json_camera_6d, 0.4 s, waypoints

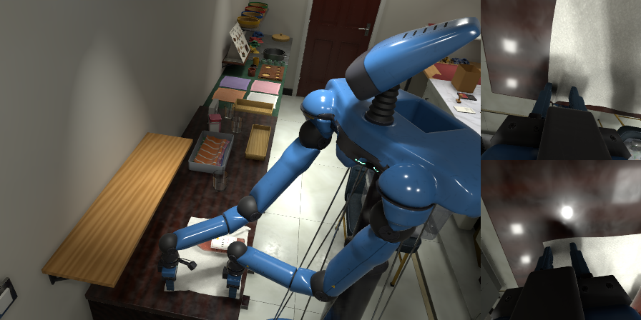R -271 483 1431, -7 82 57, 2 -57 82, 36. L -27 510 1424, -7 82 57, 14 -56 82, 36. Base. Camera 1247, 7 -82 -57
{"right": {"position": [-0.271, 0.483, 1.431], "rotation": [-0.997, -0.072, -0.022, 0.023, -0.572, 0.820], "gripper": 0.036}, "left": {"position": [-0.027, 0.510, 1.424], "rotation": [-0.987, -0.141, 0.072, 0.140, -0.561, 0.816], "gripper": 0.036}, "base": [0.000, 0.000, 0.000]}

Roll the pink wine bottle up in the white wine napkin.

{"right": {"position": [-0.271, 0.485, 1.433], "rotation": [-0.997, -0.072, -0.022, 0.023, -0.572, 0.820], "gripper": 0.036}, "left": {"position": [-0.027, 0.512, 1.426], "rotation": [-0.988, -0.139, 0.074, 0.140, -0.559, 0.817], "gripper": 0.036}, "base": [0.000, 0.000, 0.000]}
